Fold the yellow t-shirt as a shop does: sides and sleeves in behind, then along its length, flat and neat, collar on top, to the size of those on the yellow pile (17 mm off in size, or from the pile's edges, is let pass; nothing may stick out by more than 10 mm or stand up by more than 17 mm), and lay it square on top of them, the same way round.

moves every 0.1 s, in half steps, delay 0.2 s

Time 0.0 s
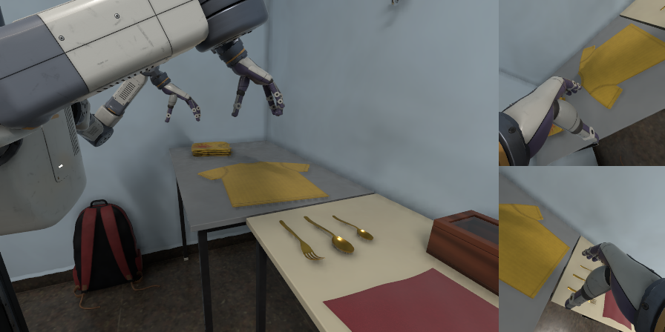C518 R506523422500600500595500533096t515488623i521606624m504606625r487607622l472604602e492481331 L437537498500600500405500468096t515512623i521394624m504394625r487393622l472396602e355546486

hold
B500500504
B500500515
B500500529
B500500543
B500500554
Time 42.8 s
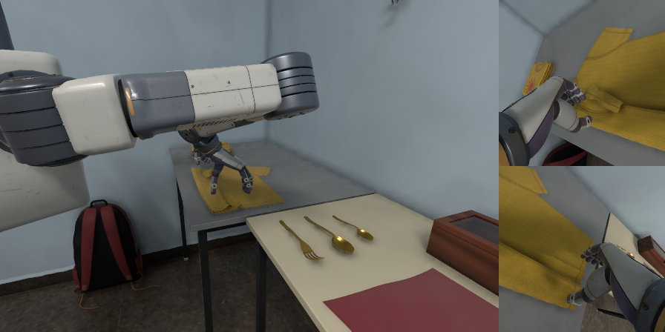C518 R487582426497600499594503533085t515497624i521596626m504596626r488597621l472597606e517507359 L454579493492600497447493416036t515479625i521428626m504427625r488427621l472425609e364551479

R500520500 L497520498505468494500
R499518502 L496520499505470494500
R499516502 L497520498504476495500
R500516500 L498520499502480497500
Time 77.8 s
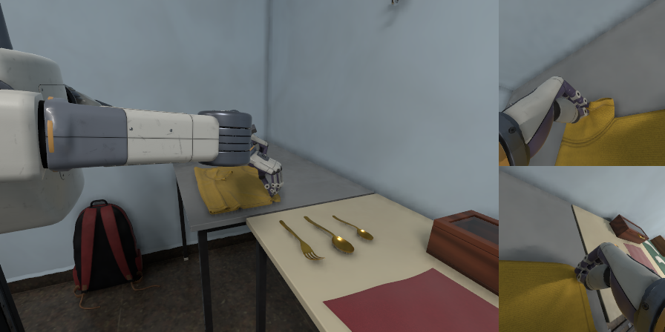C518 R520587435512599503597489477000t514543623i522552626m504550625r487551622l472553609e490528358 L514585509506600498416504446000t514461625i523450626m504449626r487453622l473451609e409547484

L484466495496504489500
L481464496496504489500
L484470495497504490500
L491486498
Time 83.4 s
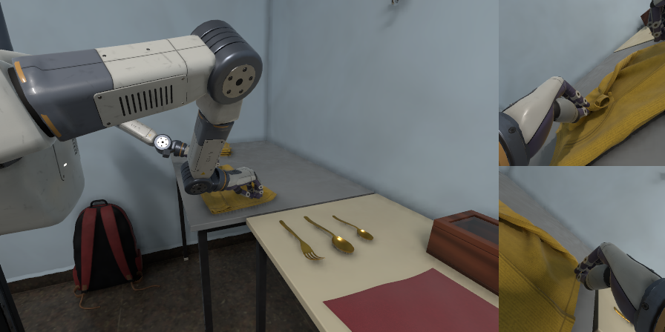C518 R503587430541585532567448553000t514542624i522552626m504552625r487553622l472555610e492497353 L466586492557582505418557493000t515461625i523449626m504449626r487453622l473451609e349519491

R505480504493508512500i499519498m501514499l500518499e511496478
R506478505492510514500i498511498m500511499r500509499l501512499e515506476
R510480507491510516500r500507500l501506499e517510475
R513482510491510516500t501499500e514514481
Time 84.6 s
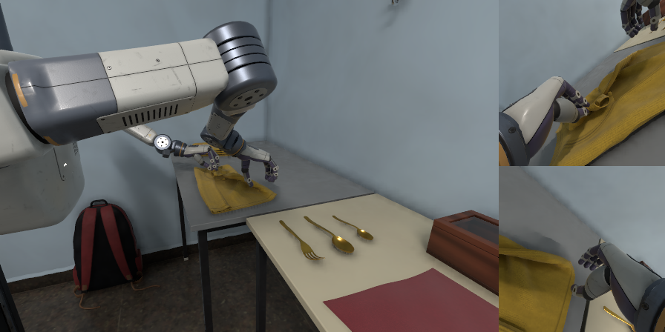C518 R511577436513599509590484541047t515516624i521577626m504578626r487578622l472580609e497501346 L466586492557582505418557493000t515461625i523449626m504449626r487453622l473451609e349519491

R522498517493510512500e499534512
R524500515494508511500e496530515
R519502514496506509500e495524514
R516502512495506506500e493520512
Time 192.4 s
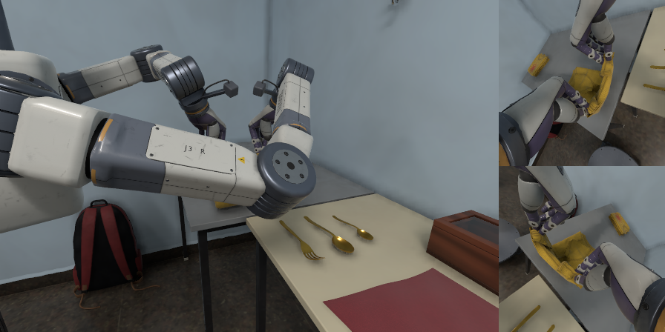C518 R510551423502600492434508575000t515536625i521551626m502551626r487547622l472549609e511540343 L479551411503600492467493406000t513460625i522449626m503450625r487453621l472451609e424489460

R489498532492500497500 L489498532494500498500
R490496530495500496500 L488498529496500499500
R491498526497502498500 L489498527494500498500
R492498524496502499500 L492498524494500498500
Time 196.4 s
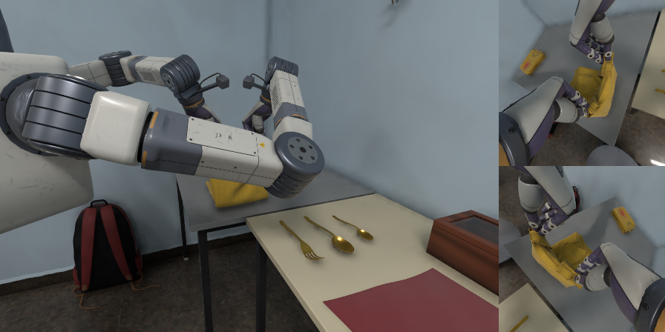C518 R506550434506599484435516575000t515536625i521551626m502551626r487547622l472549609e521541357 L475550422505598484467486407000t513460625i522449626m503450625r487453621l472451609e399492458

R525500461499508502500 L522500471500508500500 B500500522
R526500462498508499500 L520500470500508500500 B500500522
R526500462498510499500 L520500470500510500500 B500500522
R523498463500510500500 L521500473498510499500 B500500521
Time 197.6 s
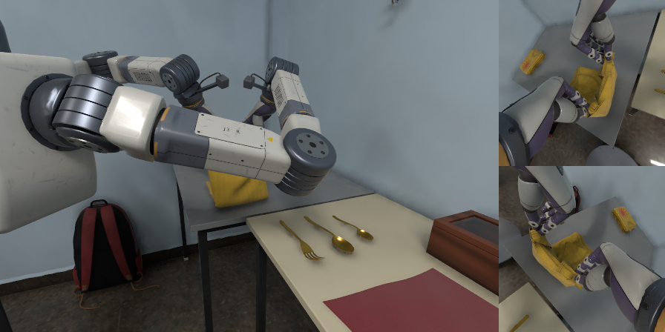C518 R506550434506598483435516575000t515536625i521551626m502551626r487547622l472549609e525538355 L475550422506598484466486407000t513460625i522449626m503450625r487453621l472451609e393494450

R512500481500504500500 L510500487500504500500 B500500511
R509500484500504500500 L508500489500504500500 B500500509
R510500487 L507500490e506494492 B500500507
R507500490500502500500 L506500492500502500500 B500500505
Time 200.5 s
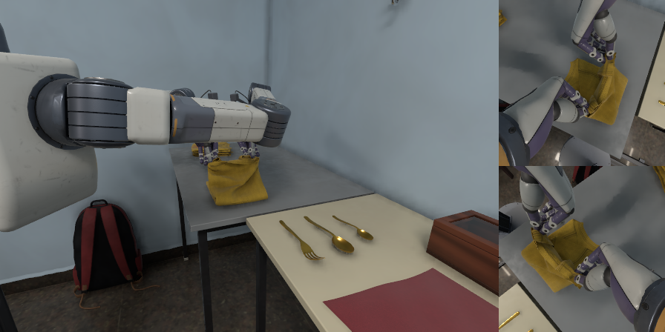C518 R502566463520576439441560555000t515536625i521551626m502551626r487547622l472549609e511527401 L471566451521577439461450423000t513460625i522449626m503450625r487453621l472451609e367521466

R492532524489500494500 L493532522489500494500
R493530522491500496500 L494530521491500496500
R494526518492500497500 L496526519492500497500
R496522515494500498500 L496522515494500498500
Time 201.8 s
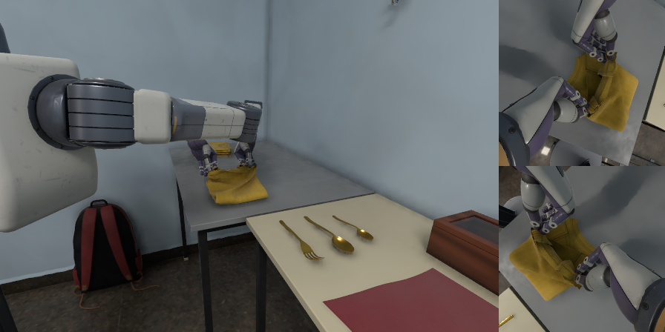C518 R500578472525566429445570546000t515536625i521551626m502551626r487547622l472549609e496529417 L468578460525566429459441431000t513460625i522449626m503450625r487453621l472451609e363533466

R496510509497500500500 L497510510
R496512509 L496512512497500500500
R496514509498498499500 L495512514496500499500
R497514510498498499500 L495514514496500499500
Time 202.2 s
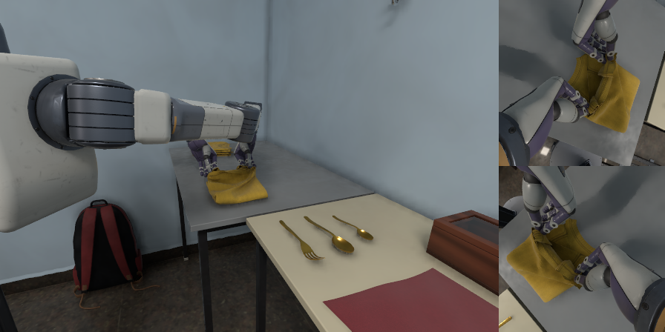C518 R499579473524565428445570545000t515536625i521551626m502551626r487547622l472549609e493529419 L468579461525565428458440431000t513460625i522449626m503450625r487453621l472451609e362534466

R497512510498500499500 L495514514
R496512509498500499500 L496512512498500499500
R497510508498500499500 L497510510497500498500
R498508506498500499500 L497508510e500500500
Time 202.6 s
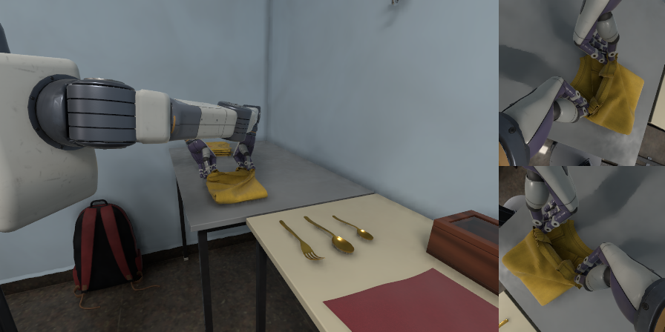C518 R498582475525564427445571544000t515536625i521551626m502551626r487547622l472549609e488529423 L467582464525563427458439433000t513460625i522449626m503450625r487453621l472451609e362537466

R499504504
R499502502 L500502503
hold
hold
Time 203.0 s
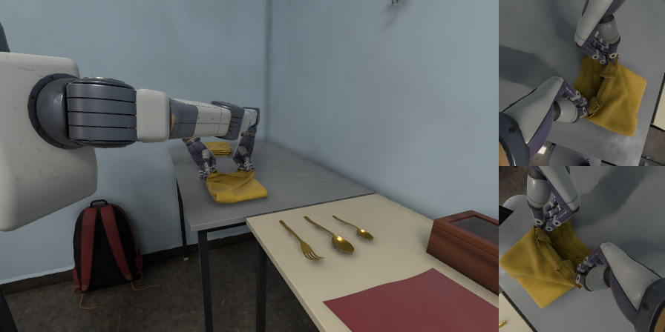C518 R498584476525563427446572543000t515536625i521551626m502551626r487547622l472549609e484529424 L466583466526562426457438434000t513460625i522449626m503450625r487453621l472451609e362537466

hold
Lt505467484
Rt503526489i499487494m502494496r500504500l499503501 Lt504475488i498513494m501504497r500496501l499497501
Rt502508496i500503500m502505499r500509500l499512501 Lt503494496i499499499m501493499r500490501l499491501
Rt500492499i500514500m501513499r500518500l500519501 Lt502512499i500486499m501483501r500481500l500481500
Rt500488499i499516499m501511499r499520501l500516500 Lt502516500i500485500m501486500r500486500l500485500
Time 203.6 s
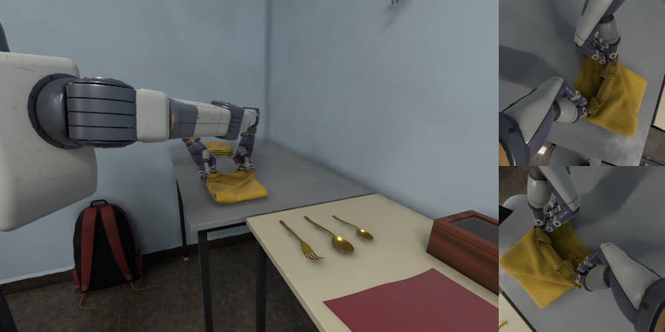C518 R498584476526563427446572543000t515536625i521551626m502552626r487547622l472549609e484529424 L467584466526562426458438434000t513459625i521449626m503449625r487452622l472451609e362537466

Rt500485500i499514498m501513499r501513500l501507499 Lt502518501i500484500m500488501r501493499l499488499
Rt500492500i500507499m500507500l501505499 Lt500509501i500492500m500496500r500494500l501494499
Rt500498500i500502500m500503500r501501499 Lt500502500i500498500r500496500
Rt500501501 Li500501500
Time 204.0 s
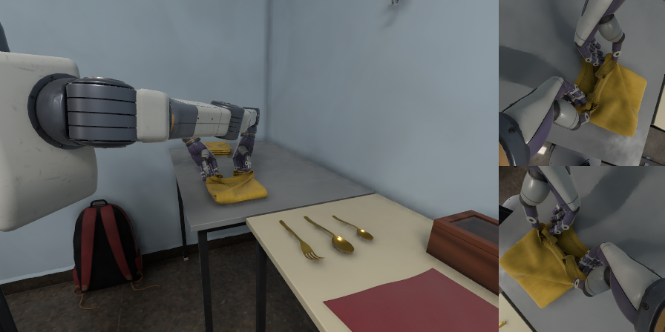C518 R498584476526563427446572543027t515526624i520568625m504567625r487568622l472567610e485529424 L467584466526562426458438434027t515474624i521432626m504433625r488436622l471432609e362537466

Ri500499501
hold
hold
hold
hold
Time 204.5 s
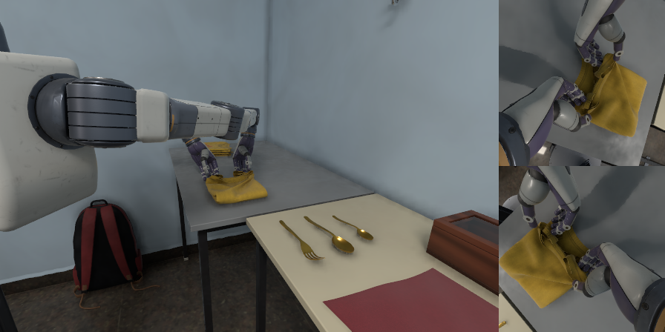C518 R498584476526563427446572543027t515526625i521568626m504568625r488568621l473570609e484529424 L467584466526562426458438434028t515475624i521432626m504432626r487432622l473430609e362537466

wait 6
R500494503504500501500 L499492502503500502500
R499488504509500504500 L498486503509500504500
R499484504514500505500 L499482504514500505500
R499482502515500506500 L500482503516498505500
R500478500516500505500 L500480500518498506500
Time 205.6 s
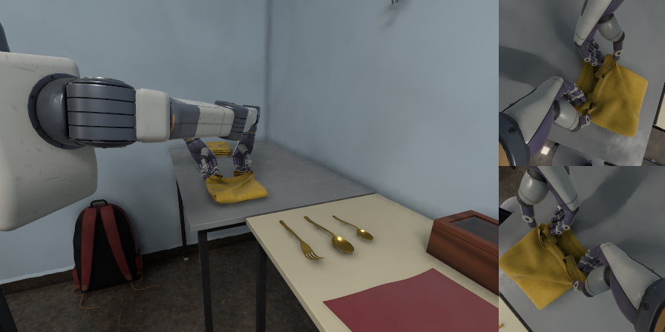C518 R498582477524568431444568547027t515526625i521568626m504568625r488568621l473570609e489529422 L466581467524567429459441430028t515475624i521432626m504432626r487432622l473430609e362534466

R500478500518502506500 L499478502518500506500
R501480498520502507500 L500478500520500507500
R501482496520500507500 L501480496521498508500
R500482493521500508500 L503482492521498508500
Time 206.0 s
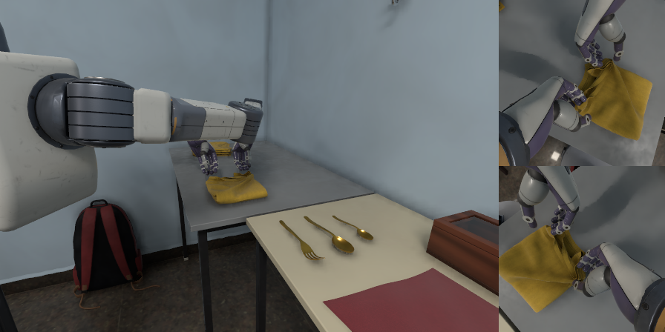C518 R498578477521578441441558556027t515526625i521568626m504568625r488568621l473570609e499529414 L466577467522577440462450422028t515475624i521432626m504432626r487432622l473430609e363527467

R502482491521500508500 L504482491521500508500
R504484488521500508500 L504484488523500510500
R505486484523500510500e543504447 L504486485523498510500
R506490482524500508500 L506490482523498510500e523464493
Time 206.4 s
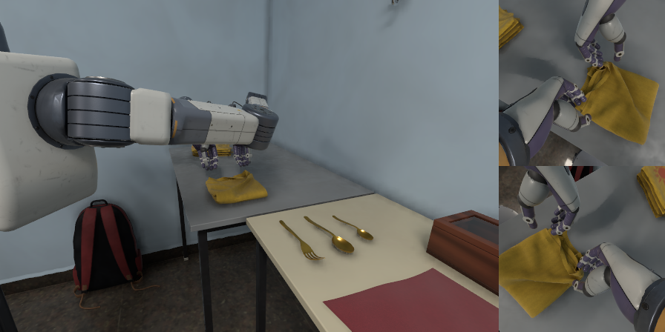C518 R498574476516587454438546564027t515526625i521568626m504568625r488568621l473570609e508531405 L467574466517587453466461414028t515475624i521432626m504432626r487432622l473430609e366520467

R507492478524500508500 L508492479524500508500
R507496475523500510500 L508496476524500508500e532484487
R508500476521500508500 L508500476523498510500e530506487
R507502475521500508500 L509500474521498508500e532514487
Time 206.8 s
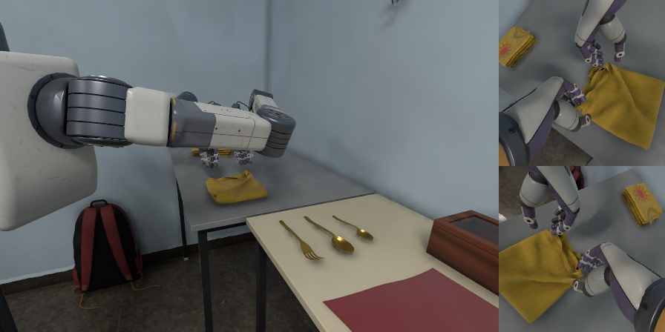C518 R499573472511595470436529571027t515526625i521568626m504568625r488568621l473570609e516533392 L468573462511595470469474408028t515475624i521432626m504432626r487432622l473430609e371515465

R506504472521500508500 L509504472521498508500
R507508470520500507500 L509510469520500507500
R507508470518502506500 L510510470520500507500
R507514470518500506500e512506464 L509512472517500508500e531544479
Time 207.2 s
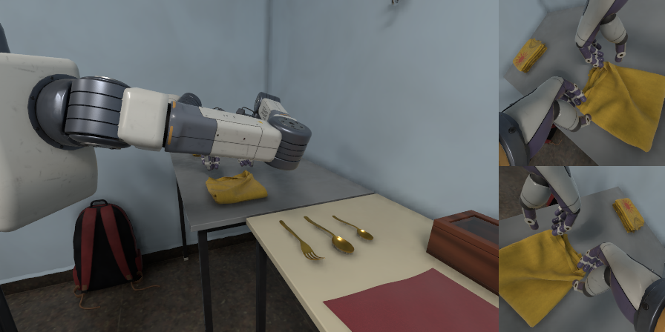C518 R500573468506598484434516574027t515526625i521568626m504568625r488568621l473570609e520535382 L469573458506598483471486405028t515475624i521432626m504432626r487432622l473430609e377516462

R508514473515500506500e512506444 L509512474515498506500e527554481
R507514475514500505500 L507514478514498505500e527532481
R504512478512500504500 L507512480512500504500e523518483
R502506487 L505506486508500503500
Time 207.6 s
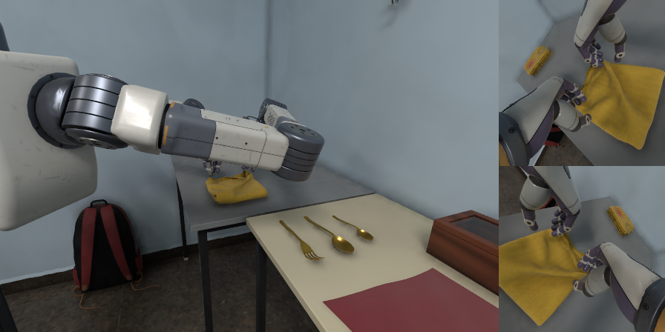C518 R501576461501600497434503575027t515526625i521568626m504568625r488568621l473570609e524537366 L471576452501600497472497404028t515475624i521432626m504432626r487432622l473430609e385522457

hold
hold
hold
R502506501497502500500 L498506499497500498500
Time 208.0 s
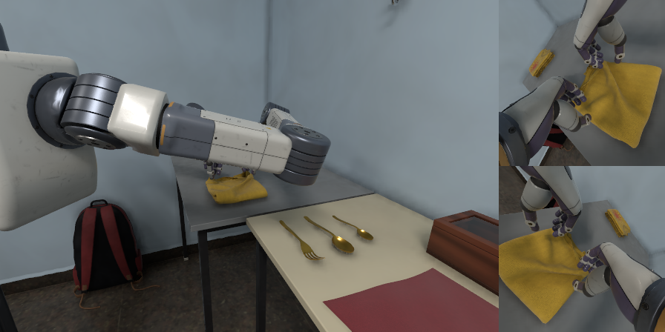C518 R502577460500600500434500575027t515526625i521568626m504568625r488568621l473570609e525537363 L472577450500600500473500404028t515475624i521432626m504432626r487432622l473430609e387524455

R503510500496502499500 L500512497494498498500
R503514500492502497500 L498516499491498498500
R503516500492504497500 L499518502491498498500
R502518501491504496500 L498518503491496496500
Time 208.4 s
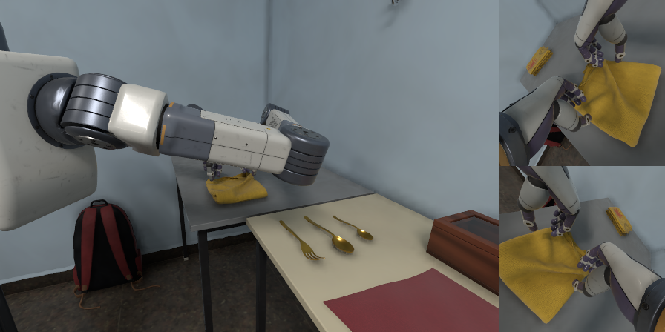C518 R502579460501600497435503576027t515526625i521568626m504568625r488568621l473570609e525537364 L472579450501600496473497404028t515475624i521432626m504432626r487432622l473430609e386526456

R500520503491504496500 L498518503491496496500
R500518507489504494500 L496516505490496497500
R500516510488506496500 L496516509488496496500
R498512516490504497500 L494514515490498497500
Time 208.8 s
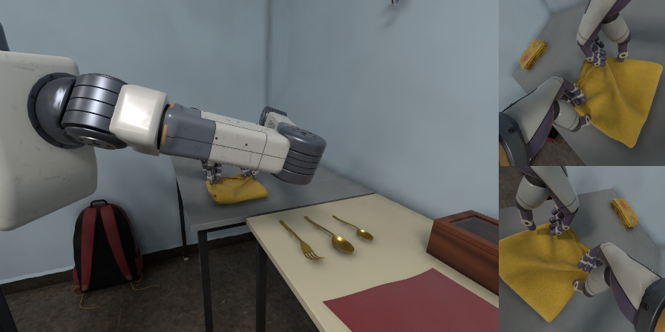C518 R502583460504599489438511578027t515526625i521568626m504568625r488568621l473570609e524538368 L471583450504599489476491403028t515475624i521432626m504432626r487432622l473430609e384529457

R496510519492502497500 L491510518494498498500
R493508522497502498500 L490508520496498499500
R493506522 L489506522
R493504525 L490504523
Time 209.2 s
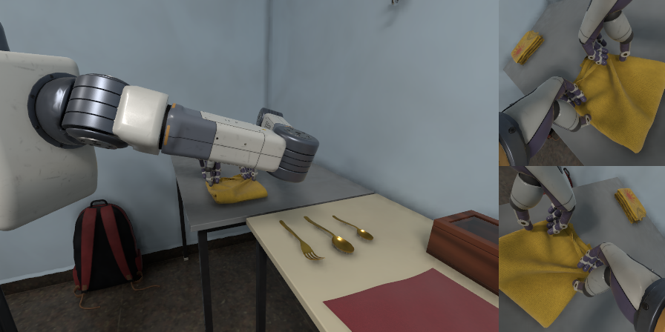C518 R502585464506598484440517578027t515526625i521568626m504568625r488568621l473570609e522539374 L469585454506599484477486404028t515475624i521432626m504432626r487432622l473430609e380531458

R492504527 L490504523
R492504524 L490504523
R493504522 L490504520
R494504521 L491504518
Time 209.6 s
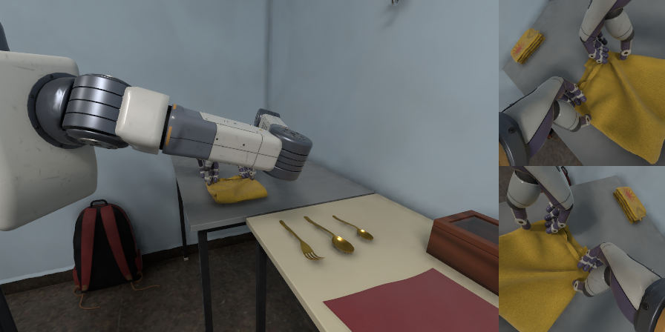C518 R500586469506598484440517579027t515526625i521568626m504568625r488568621l473570609e520540378 L468586458505598484478485404028t515475624i521432626m504432626r487432622l473430609e378532460

R494504521 L493506520
R496506519 L493506520
R495506516 L492506517
R496508515 L492506514
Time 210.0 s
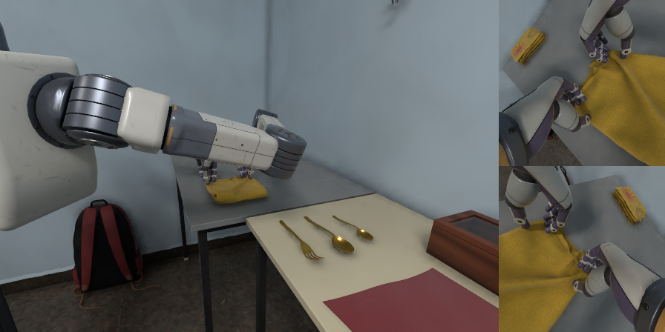C518 R499587473506598484440517579027t515526625i521568626m504568625r488568621l473570609e518541383 L466587462505598484478485404028t515475624i521432626m504432626r487432622l473430609e375532461

R498506513 L493506512
R498506513 L494506511e494494505
R499506512 L496506509
L498502506
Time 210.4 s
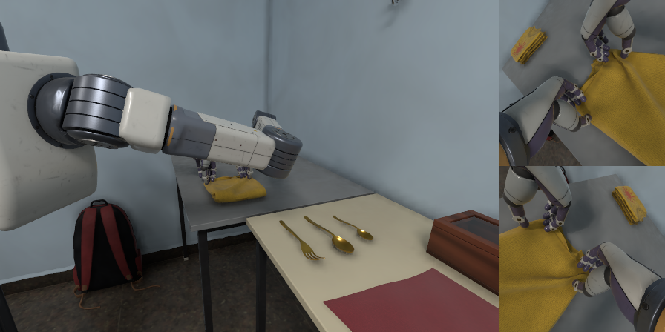C518 R498588476506599484440516579027t515526625i521568626m504568625r488568621l473570609e517542386 L464588465506598484477485404027t515475624i521432626m504432625r487432622l473430609e373533462

R499502502
Rm500501501
hold
hold
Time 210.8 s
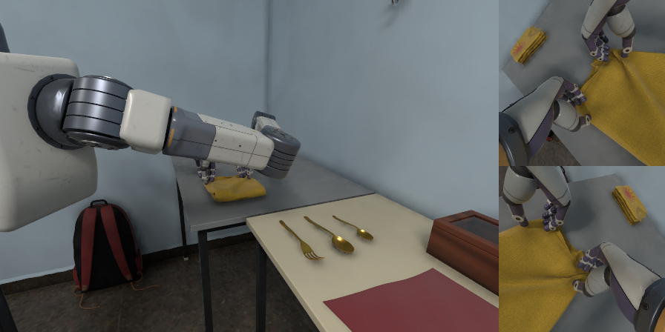C518 R498589477506599484440516579027t515526625i521568626m504567625r488568621l473570609e516542387 L464589466506598484478485404027t515475624i521432626m504432625r487432622l473430609e373532462

hold
R502492501i501500499 L500492500502506497500
R503484500502500501500 L500484500505510496500m500500499
R504478501 L498478499508512496500
R504476501502500501500 L501476496509514494500
R509474502503500500500i499500501 L502476497509516492500m500500501
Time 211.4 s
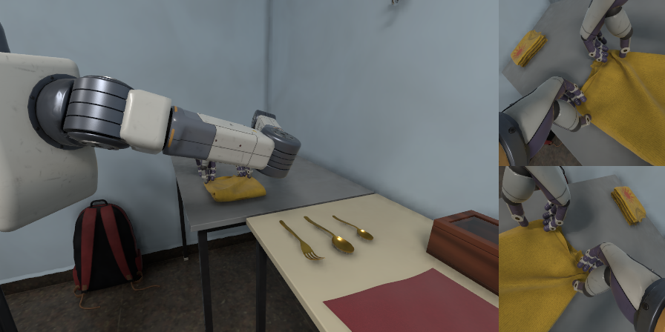C518 R498587477505599484440516579027t515526625i522567625m504568626r488568621l473570609e516542387 L464587466507599486473488405027t515475624i521432626m504432625r487432622l473430609e371531464

R512472501504500501500 L504476495509516492500
R516472502 L502476494510516493500
R518472503502500501500 L504476491512518491500
R520472503504500501500 L506478489512520491500
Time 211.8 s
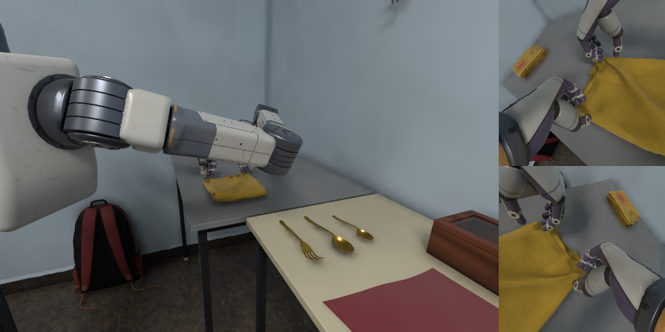C518 R500581478505599487440513579028t515526625i521568626m504568626r488568621l473570609e517540387 L464581465511599492461497408027t515475624i521432626m504432626r487432622l473430609e368529465

R525474504504500501500 L506478489513520492500
R528476503503500502500 L510480487513522492500
R530476503503500502500 L512484484513522490500e492492504
R533478503504500501500 L514486481513522490500e492490504
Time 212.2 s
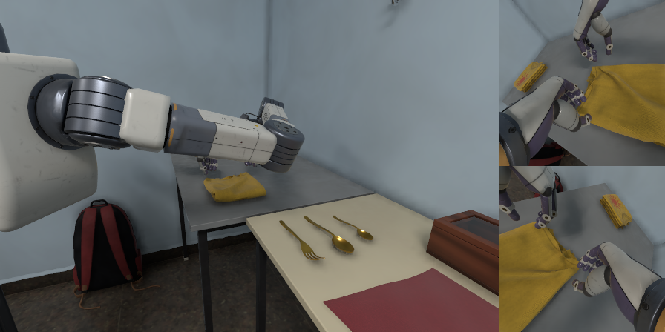C518 R505575479504599489440511579027t515526625i521568626m504568626r488568621l473570609e518538387 L466576463516599500448508415027t515475624i521432626m504432626r487432622l473430609e365527467

R534478501504500501500 L516486482513522490500
R536480499 L520488480514522491500
R536484499503500500500 L521492478514522491500
R536486499504500501500e504488498 L524494475513522490500
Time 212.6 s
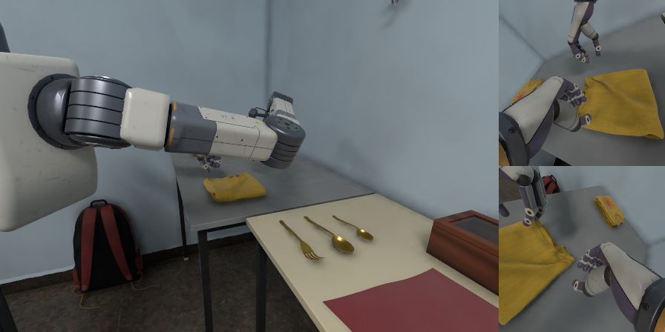C518 R512570479503600492440508580027t515526625i521568626m504568626r488568621l473570609e518535387 L469573460523597506436520426027t515475624i521432626m504432626r487432622l473430609e364526467

R535486497504500501500e505486496 L525498477512522491500
R534488495504500501500 L528498473512522491500
R532490491503500502500 L529500475513520490500
R528492489503500502500 L531502473513520490500
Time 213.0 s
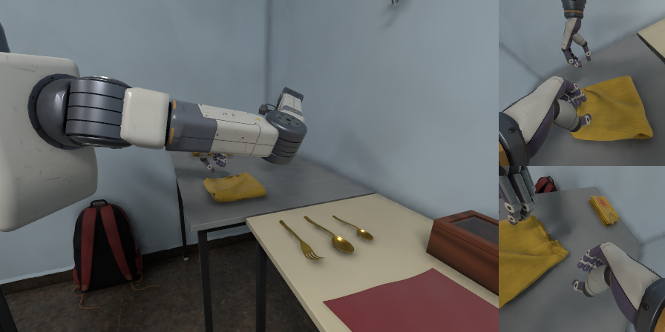C518 R520567479502600495440505580027t515526625i521568626m504568626r488568621l473570609e519533386 L475572455531594511426531440027t515475624i521432626m504432626r487432622l473430609e365527466

R526494489504500501500 L532502474512520491500
R521496488 L532502474510518493500e519506492
R518496486503500500500 L532504474510518493500e519506492
R515496486 L531504476510516493500e516522489
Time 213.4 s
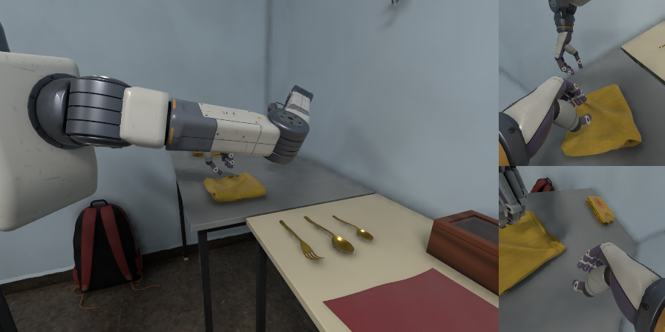C518 R525566477501600497440503580027t515526625i521568626m504568626r488568621l473570609e520533385 L481572450538591514421540453027t515475624i521432626m504432626r487432622l473430609e367529465

R512498487502500501500 L528504479508514493500e512538487
R508498486502500501500 L528504479508512493500e512546484
R507500488502500501500 L525504484506510495500e509544484
R506500492 L516502489e502528491
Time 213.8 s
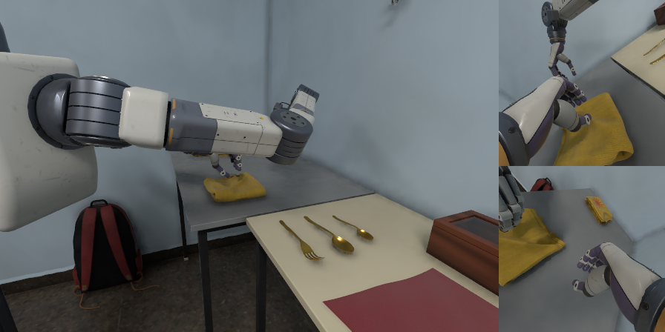C518 R529565474500600499440501580027t515526625i521568626m504568626r488568621l473570609e521533381 L489573444545588516418548467027t515475624i521432626m504432626r487432622l473430609e372535462

L505500496501502498500
hold
R497500500
hold
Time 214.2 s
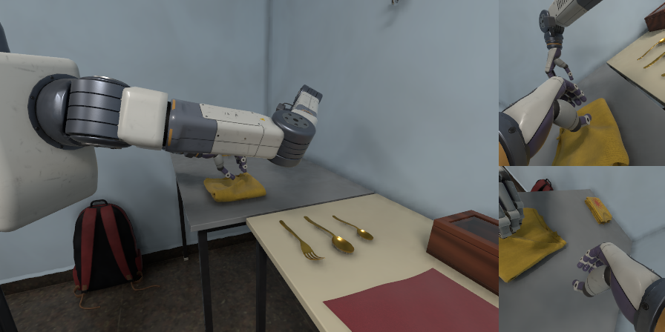C518 R530565472500600500440500580027t515526625i521568626m504568626r488568621l473570609e522533380 L492573442547587516418550472027t515475624i521432626m504432626r487432622l473430609e372539461

R500500500 Li500499500
Lt515495501i500490501m500495501r500499500
Lt539475492i502467498m499472504r499488502l498496500
Lt550456477i504443486m500440496r497459499l494483499
